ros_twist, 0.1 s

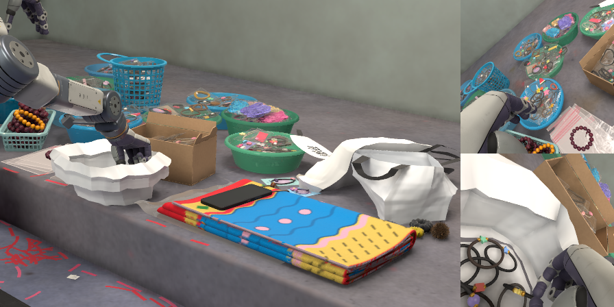R 493 -364 47, 8 -19 -98, 92 39 0, 0, tips 17 38 108, 19 52 109, 6 43 74, -10 40 67, -22 39 60. L 451 -9 360, 0 0 -100, -100 0 0, 96, tips 15 12 123, 21 -106 124, 4 -106 125, -13 -107 122, -28 -104 102. Camera -678 -1662 620, 73 62 -28, 66 -75 4

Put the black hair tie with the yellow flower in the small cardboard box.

right_twist: {linear: {x: 0.005, y: 0.006, z: 0.199}, angular: {x: 0.00, y: 0.00, z: 0.00}}
right_gripper: {position: 0.000}
right_thumb: {thumb_x: 0.000, thumb_y: 0.000, thumb_z: 0.000}
right_index: {index_x: -0.001, index_y: -0.007, index_z: -0.009}
right_middle: {middle_x: 0.000, middle_y: 0.000, middle_z: -0.010}
right_ring: {ring_x: 0.000, ring_y: 0.000, ring_z: -0.010}
right_little: {little_x: 0.000, little_y: 0.000, little_z: 0.000}
left_twist: {linear: {x: 0.000, y: 0.000, z: 0.000}, angular: {x: 0.00, y: 0.00, z: 0.00}}
left_gripper: {position: 0.096}
left_thumb: {thumb_x: 0.000, thumb_y: 0.000, thumb_z: 0.000}
left_index: {index_x: 0.000, index_y: 0.000, index_z: 0.000}
left_middle: {middle_x: 0.000, middle_y: 0.000, middle_z: 0.000}
left_ring: {ring_x: 0.000, ring_y: 0.000, ring_z: 0.000}
left_little: {little_x: 0.000, little_y: 0.000, little_z: 0.000}
